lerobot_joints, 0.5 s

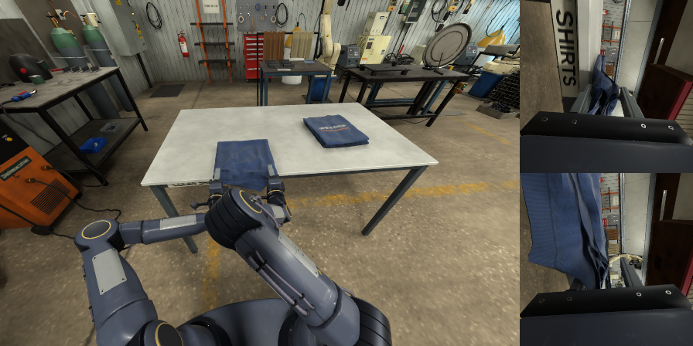R joints -55 76 -58 114 -159 63 120, 624 -111 828, 100 1 3, -3 0 100, 46. L joints 36 78 61 114 -11 -78 13, 623 115 829, 100 1 3, -3 0 100, 47. Torso joints 339. Base. Camera 55 -7 1358, 73 -8 -68, -10 -99 0
{"right_j1.pos": -54.6, "right_j2.pos": 75.7, "right_j3.pos": -58.1, "right_j4.pos": 113.6, "right_j5.pos": -159.0, "right_j6.pos": 63.4, "right_j7.pos": 119.7, "right_grip.pos": 42, "left_j1.pos": 36.3, "left_j2.pos": 78.0, "left_j3.pos": 60.6, "left_j4.pos": 113.8, "left_j5.pos": -10.5, "left_j6.pos": -77.6, "left_j7.pos": 13.2, "left_grip.pos": 42, "t1.pos": 338.8, "forward.pos": 0.0, "left.pos": 0.0, "turn_left.pos": 0.0}

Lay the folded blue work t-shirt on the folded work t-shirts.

{"right_j1.pos": -54.1, "right_j2.pos": 76.5, "right_j3.pos": -57.7, "right_j4.pos": 113.2, "right_j5.pos": -158.5, "right_j6.pos": 63.9, "right_j7.pos": 119.8, "right_grip.pos": 38, "left_j1.pos": 36.9, "left_j2.pos": 79.2, "left_j3.pos": 60.7, "left_j4.pos": 113.5, "left_j5.pos": -11.6, "left_j6.pos": -77.3, "left_j7.pos": 12.3, "left_grip.pos": 38, "t1.pos": 339.7, "forward.pos": -0.2, "left.pos": 0.0, "turn_left.pos": 0.0}
